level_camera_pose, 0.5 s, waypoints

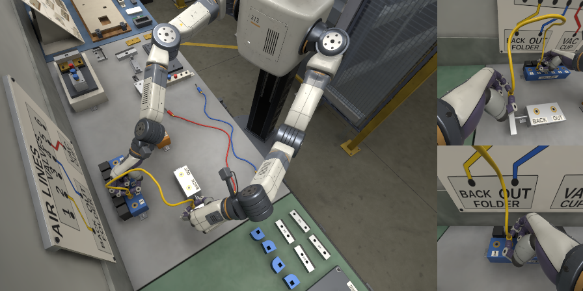R -263 776 267, 12 79 -60, -96 -6 -27, 2, tips 20 34 105, 19 58 108, 6 45 63, -10 44 56, -22 41 50. L -54 729 218, -42 77 47, 75 0 67, 3, tips 18 -33 107, 18 -57 109, 6 -45 62, -10 -43 56, -22 -42 51. Base. Camera 842, 3 86 51, 100 -4 0
R434694317512579440404494473002t500500500i500500500m500500500r500500500l500500500 L486682305458577547575500567003t500500500i500500500m500500500r500500500l500500500 B500500500

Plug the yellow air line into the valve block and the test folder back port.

R434699317512579440404494473000t501522486i505478484r500500499 L486683304458577548575500567000t502477485i506523481l501500500
